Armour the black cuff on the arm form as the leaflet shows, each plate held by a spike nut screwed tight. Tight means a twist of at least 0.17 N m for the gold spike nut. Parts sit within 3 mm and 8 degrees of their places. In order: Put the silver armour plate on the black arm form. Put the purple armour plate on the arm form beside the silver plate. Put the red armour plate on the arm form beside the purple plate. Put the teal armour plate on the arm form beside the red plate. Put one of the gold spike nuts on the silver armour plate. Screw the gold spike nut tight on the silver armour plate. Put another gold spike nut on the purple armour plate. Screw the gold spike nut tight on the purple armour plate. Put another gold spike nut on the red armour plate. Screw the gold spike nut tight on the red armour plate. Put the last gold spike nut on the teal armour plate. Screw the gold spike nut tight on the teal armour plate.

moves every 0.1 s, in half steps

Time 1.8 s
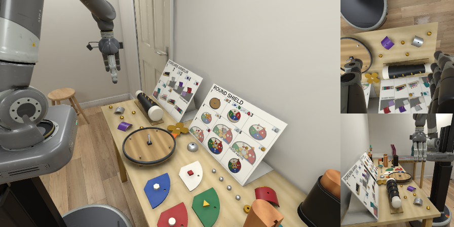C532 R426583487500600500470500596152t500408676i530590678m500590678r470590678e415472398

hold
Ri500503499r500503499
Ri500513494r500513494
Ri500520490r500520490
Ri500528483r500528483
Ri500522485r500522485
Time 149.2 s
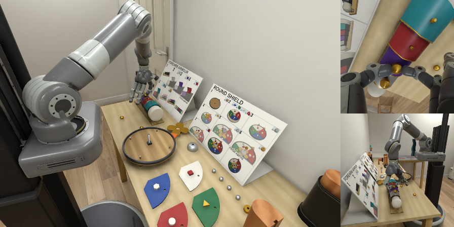C532 R460635523498600497445496417017t500478657i530608670m500518659r470601674e467516440

R500508500500522500500i500497502
R500510500500532500500i500495503m500479489r500496502
R500512500500538500500
R500512500500542500500
R500512500500536500500
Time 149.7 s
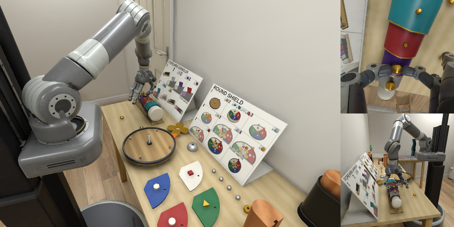C532 R460635523497600498425496433017t500478657i530603673m500519659r470595676e466515440

R500512500500526500500i500498501
R500512500500518500500
R500512500500514500500
R501512498498514499500
R501512498498516499500t500512495i500498501
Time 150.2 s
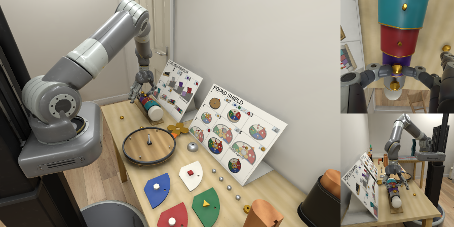C532 R460635523497600499414496449017t500478656i530602674m500519659r470595677e466515440

R501512498500516500500
R501512498500516500500
R501512498500516500500
R500512500500516500500
R500512500498516499500
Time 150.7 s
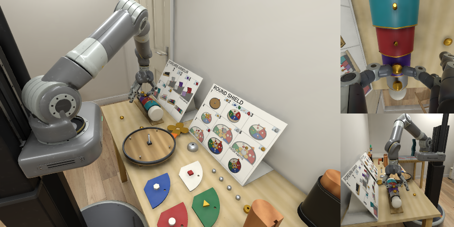C532 R460635523497600500408497462018t500478656i530600674m500519659r470595677e465514440

R501512498497516501500
R501512498499524502500
R501512498500534500500
R502512496498540499500
R500512496498542499500
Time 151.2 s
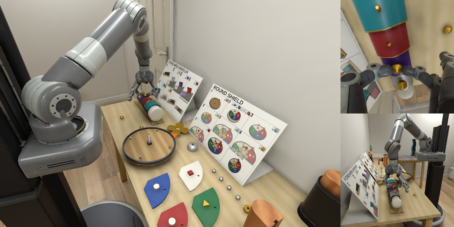C532 R460635523496600500401496486017t500478656i530600674m500519659r470595677e464513440

R501512498500534500500
hold
hold
hold
R500506496t500506498m500488495
R500502496t500501500m500499500
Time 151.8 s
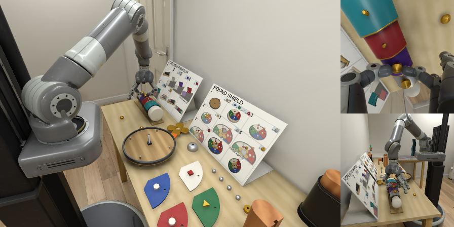C532 R460635524497600501400497500017t500478657i530600674m500519659r470595677e463512440

R500500496t500498500m500501500
Rt500497500m500502500
Rt500497500m500502500
hold
hold
